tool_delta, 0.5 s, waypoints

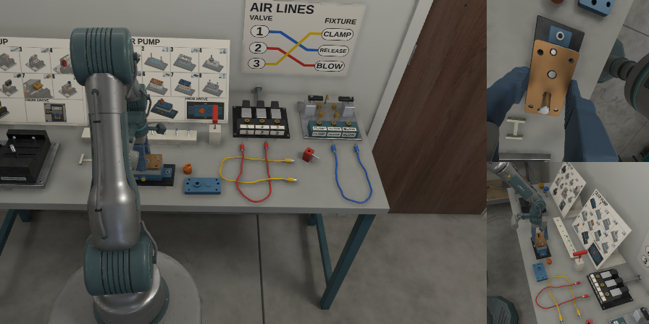R -257 1000 886, 1 99 -13, 2 -13 -99, 59. Camera 1928, 4 73 68, 100 -6 0

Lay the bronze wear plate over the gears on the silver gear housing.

R500499507500499500491
